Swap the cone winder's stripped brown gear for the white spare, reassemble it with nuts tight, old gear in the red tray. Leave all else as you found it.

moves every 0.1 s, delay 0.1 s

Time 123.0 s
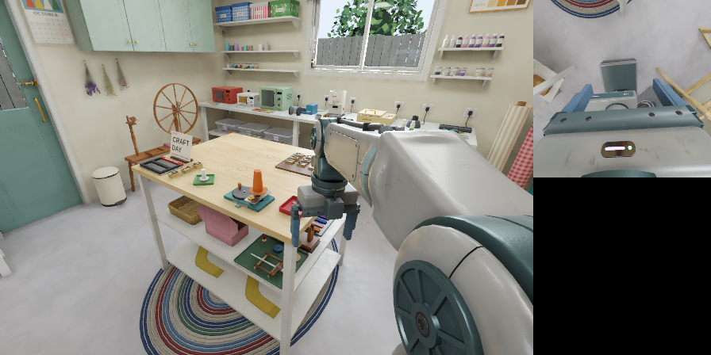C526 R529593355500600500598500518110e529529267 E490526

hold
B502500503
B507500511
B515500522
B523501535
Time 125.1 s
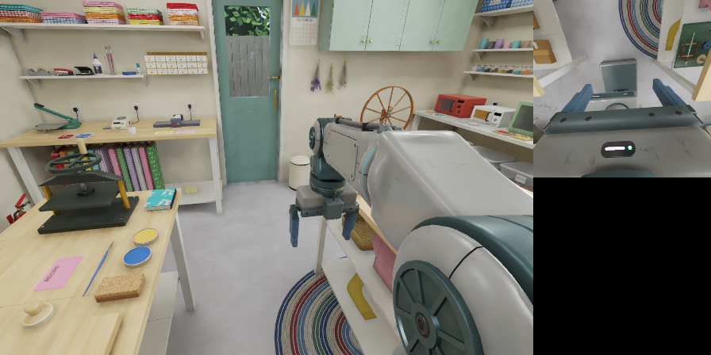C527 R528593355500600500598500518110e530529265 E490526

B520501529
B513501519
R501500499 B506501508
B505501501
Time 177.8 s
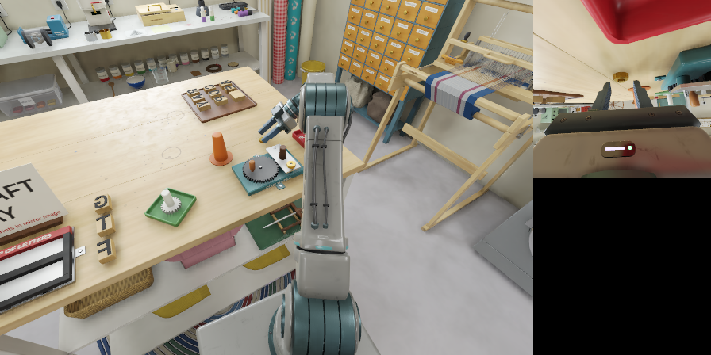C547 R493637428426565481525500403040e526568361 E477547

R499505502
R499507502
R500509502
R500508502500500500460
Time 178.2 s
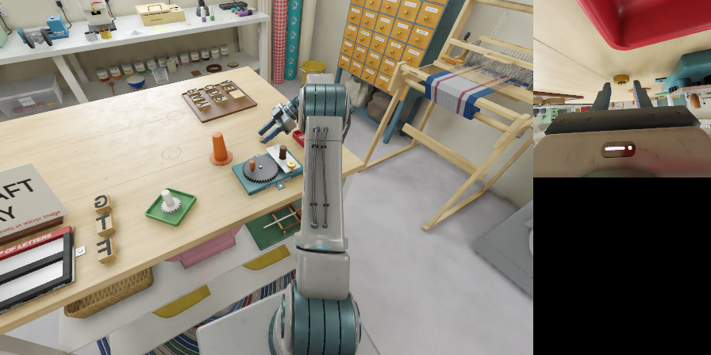C547 R493639428426565481525500403040e526569361 E477547

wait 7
R500503501
hold
hold
R500497502
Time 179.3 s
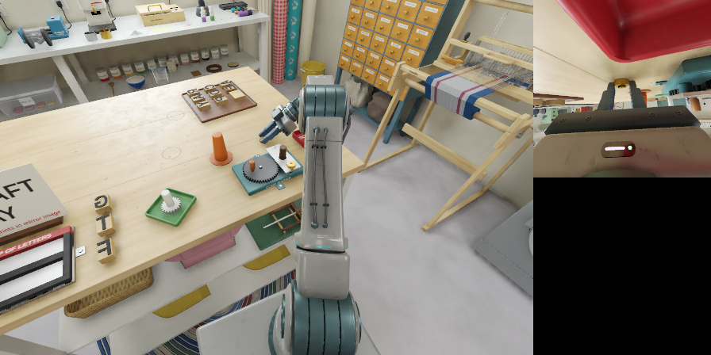C547 R493640428426565481525500403026e526569361 E477547

R499492502500500499500
R498487503501500494500
R496488505503501487500
R494492507506501478500
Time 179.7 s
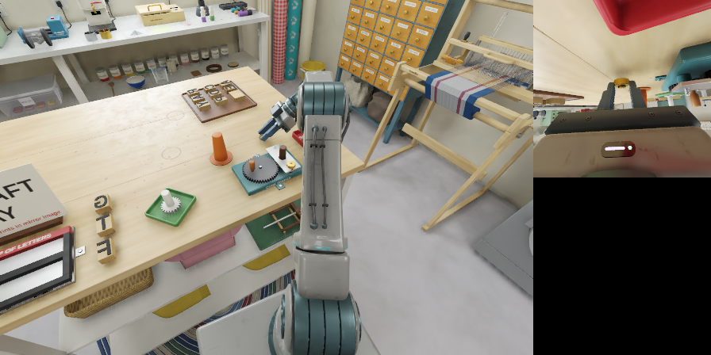C547 R493636428429569482525500403026e525568360 E477547

R493497508507502472500
R492500509507502469500
R493502510507502468500
R493503510507502467500
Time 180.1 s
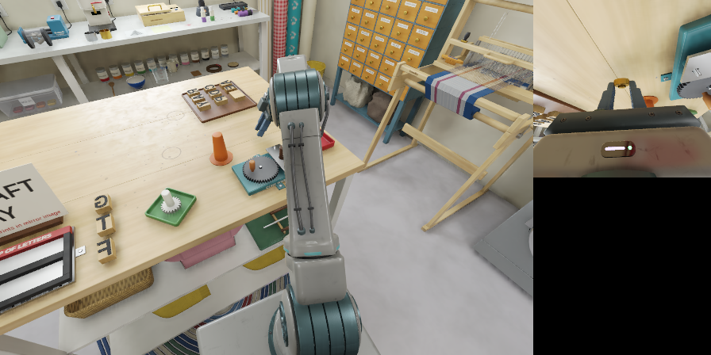C547 R490635431460591491522500402026e511560355 E477547

R493503510507502467500
R493503510507502468500
R493503510507502468500
R493503510507502467500
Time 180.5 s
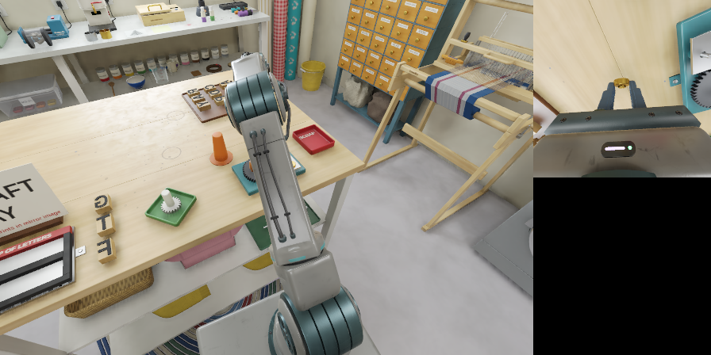C547 R488636434504600500519500402026e493560351 E477547

R493503510506502467500
R494504510505502469500
R494505509504502471500
R495506507504501477500
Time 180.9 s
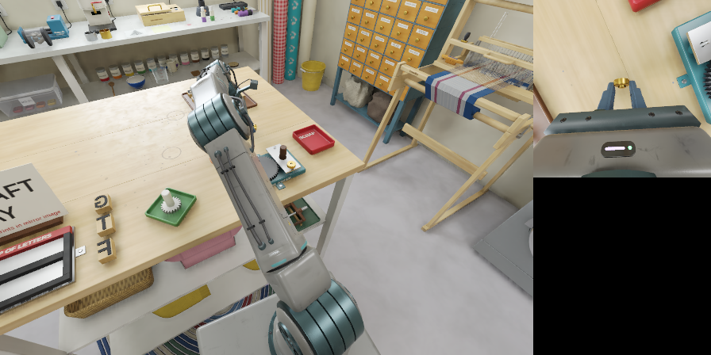C547 R486636437547588507516500401026e475571350 E477547

R495508506503501483500
R498508504502500491500
R499509504
R500506502
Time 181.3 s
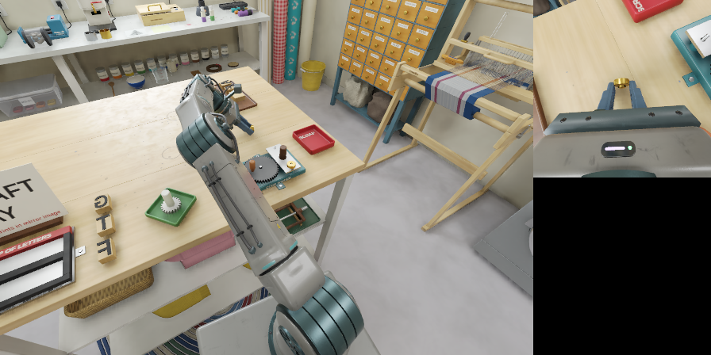C547 R484639438564576510515500401026e467582351 E477547

hold
hold
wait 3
R498501503
hold
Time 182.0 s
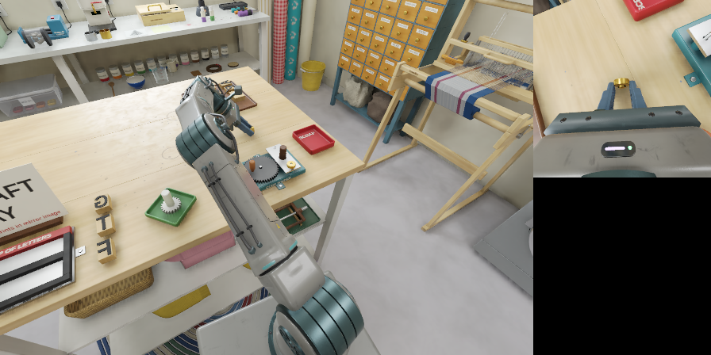C547 R484640438564576510516500401026e467582351 E477547

hold
hold
hold
R499504503
R499506503
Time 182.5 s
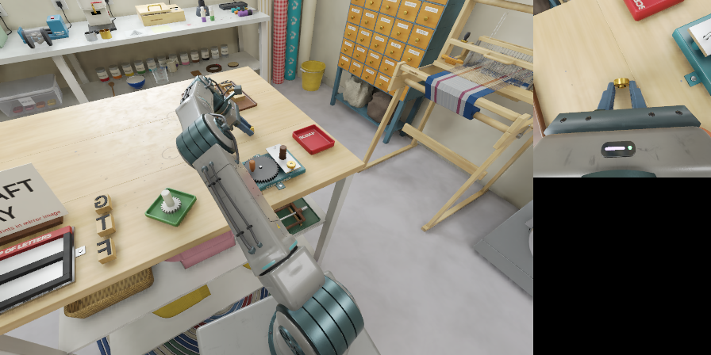C547 R484640439564576510516500401026e467582351 E477547

R499507502
R499505502
R499503502
R499502502
hold
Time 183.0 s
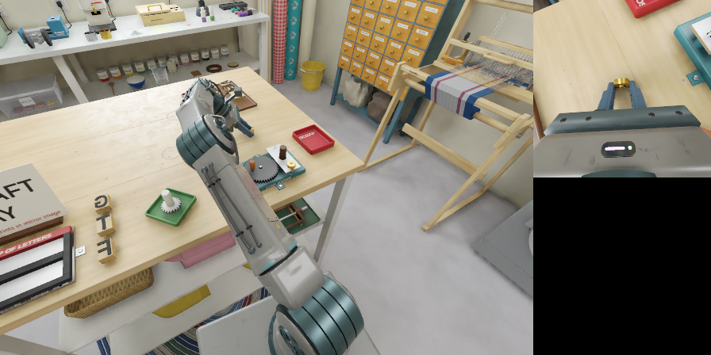C547 R484641439564576510516500401026e467583351 E477547

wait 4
R499502503500501500510
R499502503500501500506
hold
hold
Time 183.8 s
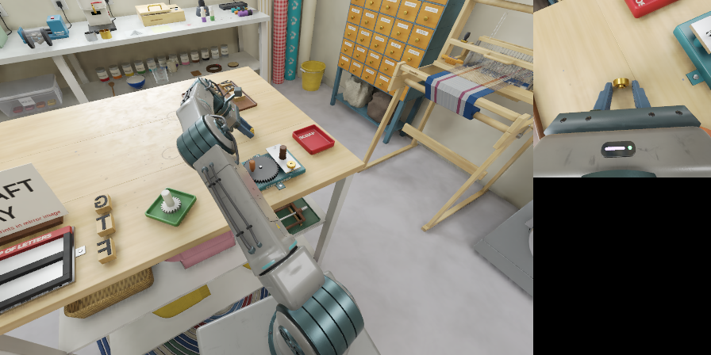C547 R484641439564576510515500401032e467583351 E477547

R499500503
R499496503499500502500
R500493502499500506500
R501495502498500515500
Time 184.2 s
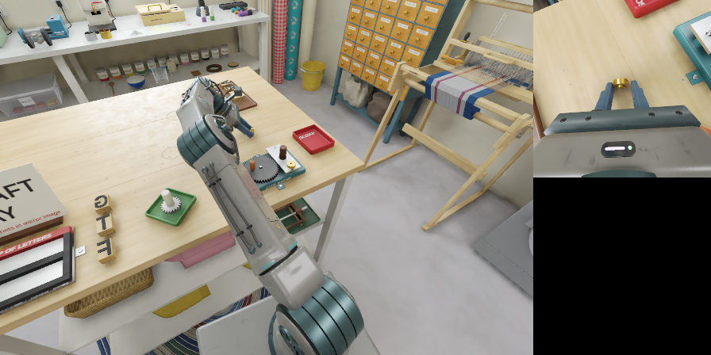C547 R484641439563577509515500401032e467583352 E477547

R500498502496500523500
R500501503495500529500
R500502503495500533500
R500502502495500535500
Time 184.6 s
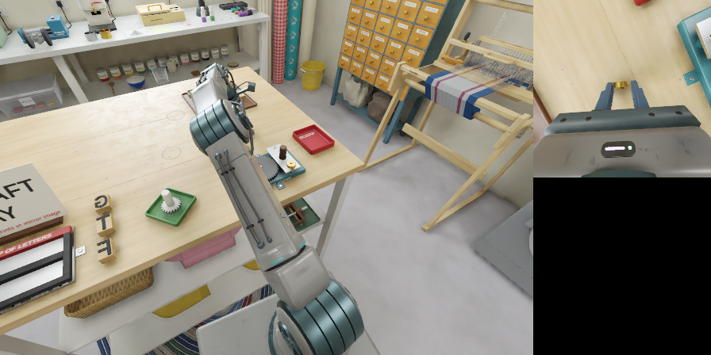C547 R484639439539592505515500401032e477574353 E477547

R499501502494500535500
R499502502494500535500
R499502502495500535500
R500502502495500535500
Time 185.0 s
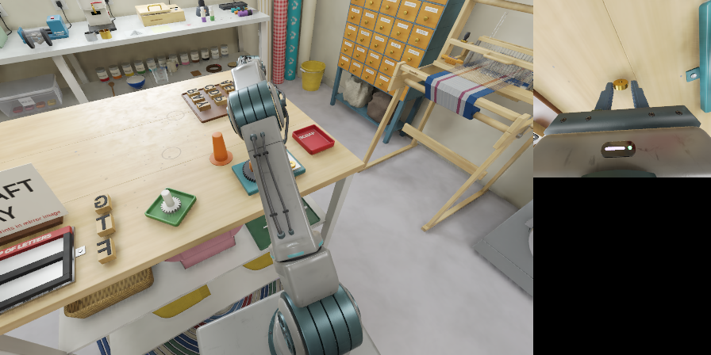C547 R484639439491600498515499401032e495566356 E477547

R499502502494500534500
R499503502494500532500
R500503502495500530500
R500502502496500525500
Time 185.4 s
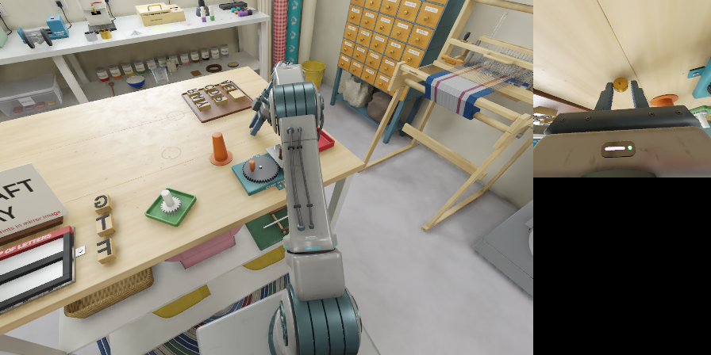C547 R484639439452587492515500401032e513569361 E477547

R500503502497500519500
R499504502498500512500
R499505502499500506500
hold
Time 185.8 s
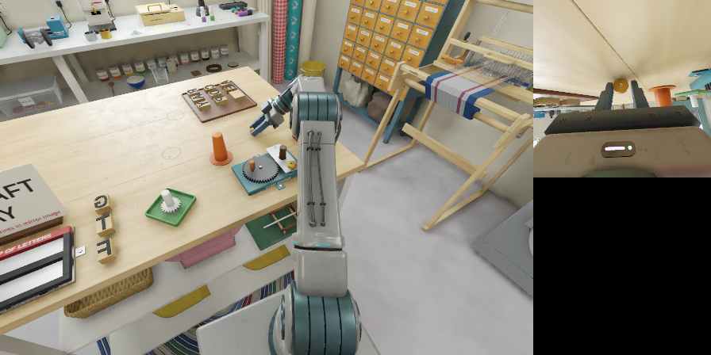C547 R484639439426566489515500401032e523575364 E477547

hold
hold
hold
hold
R500502502500500500468
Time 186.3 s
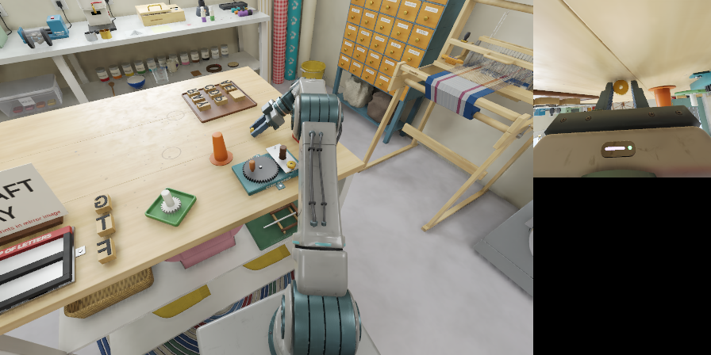C547 R484640439425565488515500401032e524576365 E477547

hold
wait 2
R500500502
R500497502500500497500
R500494502501500492500
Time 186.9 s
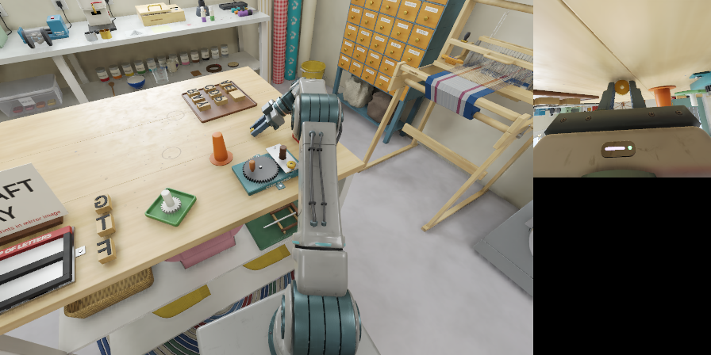C547 R484640439424565488515500401025e524576365 E477547

R499495502502500484500
R500499502504500477500
R501500502505500470500
R502501502505500466500
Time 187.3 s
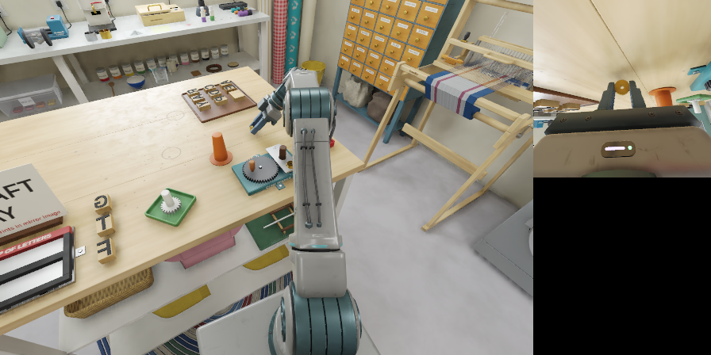C547 R484638439439578490515500401025e517571362 E477547

R501500502505500464500
R501501503506500464500
R501500503506500464500
R501500503505500464500
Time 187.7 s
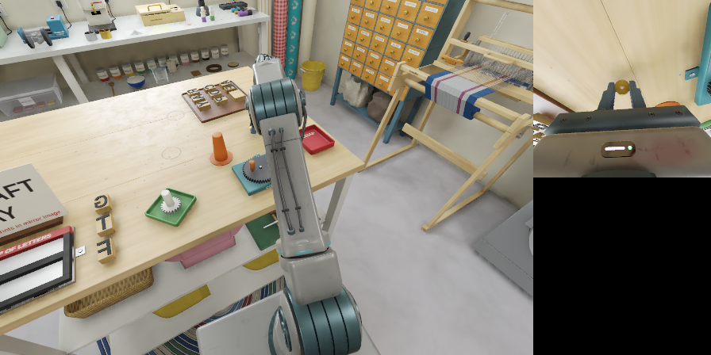C547 R485638439482598497515500401025e499565357 E477547

R500501503505500464500
R500501503506500464500
R500501502505500466500
R500501502505500470500
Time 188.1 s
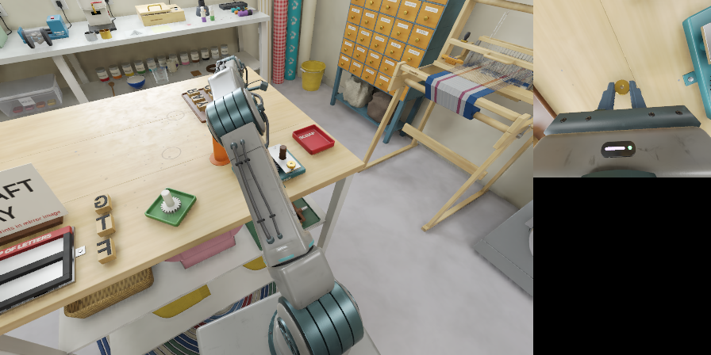C547 R486638439525597504515500401025e481571353 E477547

R500504503503500476500
R499505503503499483500
R499508502501500491500
R499508502
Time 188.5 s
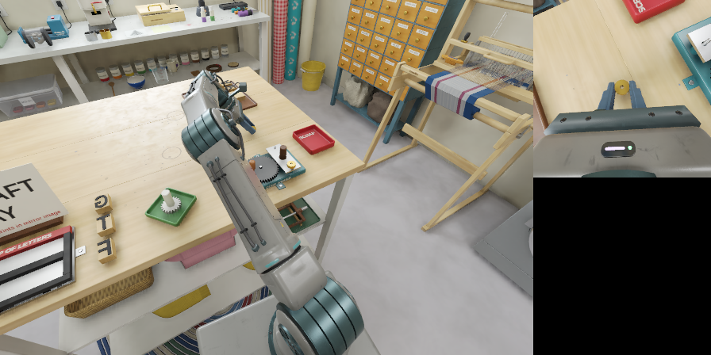C547 R486638439562578510515500401025e469580352 E477547

hold
hold
hold
hold
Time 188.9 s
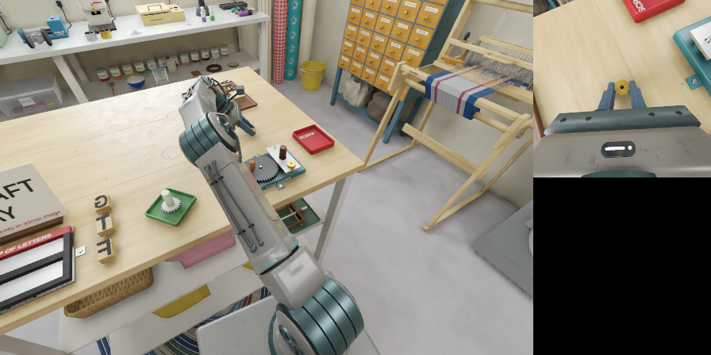C547 R486640439564577510515500401025e468582352 E477547

R499502502
R499504502
R499506502
R499507502
R499505502
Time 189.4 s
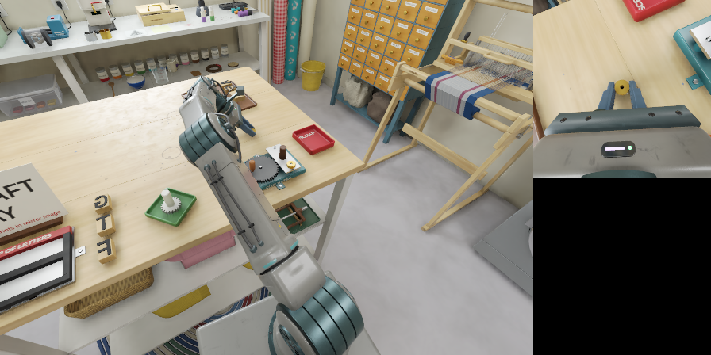C547 R486641439564577509515500401025e468582352 E477547

R499502502
hold
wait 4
R499502503500500500515
hold
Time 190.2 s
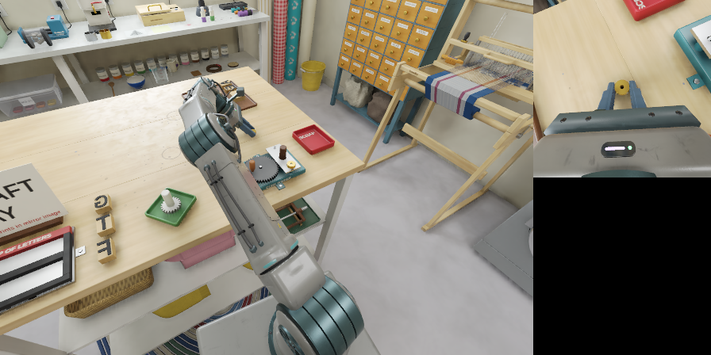C547 R486641439564577510515500401025e468582352 E477547

hold
hold
R499500502
R499496502500500501500
R499491502499500503500
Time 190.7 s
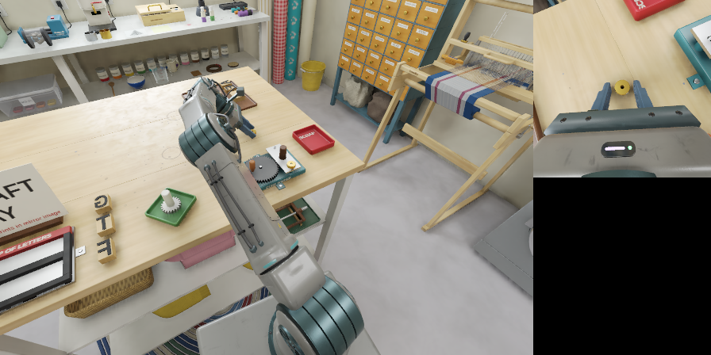C547 R486641439564577510515500401040e468582352 E477547

R499491502498500511500
R499494503497500518500
R500496503497500523500
R499499502496500524500
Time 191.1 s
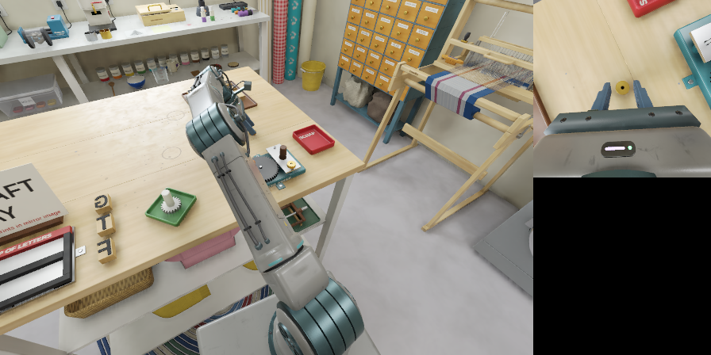C547 R486637439549587507515500401040e473577352 E477547

R499499502496500524500
R499499502496500523500
R499500502497500521500
R498500502497500518500
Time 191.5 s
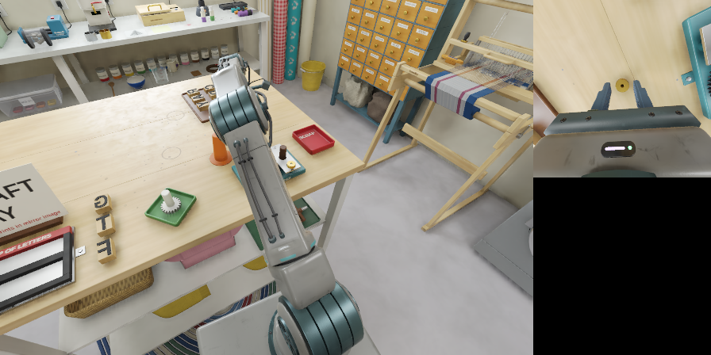C547 R486636439518598503515500401040e485568354 E477547

R499500502498500514500
R499500502498500510500
hold
hold
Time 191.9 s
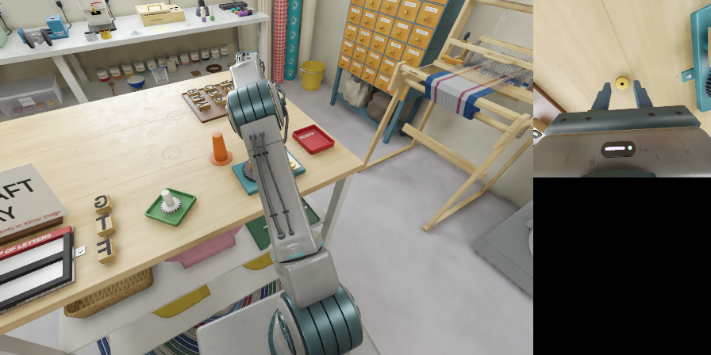C547 R485636439501600500515500401040e492566355 E477547

hold
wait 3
R500502502
hold
hold
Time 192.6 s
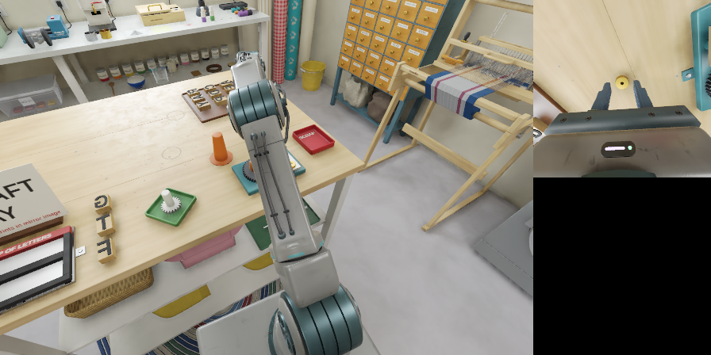C547 R485636439500600500516500401040e493566355 E477547

R500500502
R500493502
R501485501500502500500
R503476496500509500500
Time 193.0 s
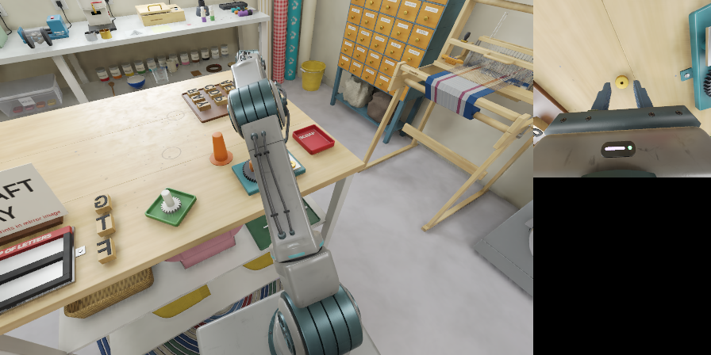C547 R486634439500600500515500401040e493565355 E477547

R506472490500517500500
R511473481500521500500
R517476473500522500500
R520482465500522500500
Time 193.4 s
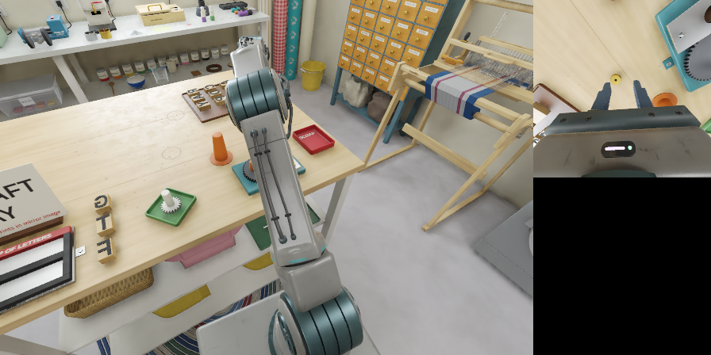C547 R489623433500600500492500400040e494558350 E477547

R523487461500521500496
R524493459499521500500
R525497458499522500500
R525500458499522500500
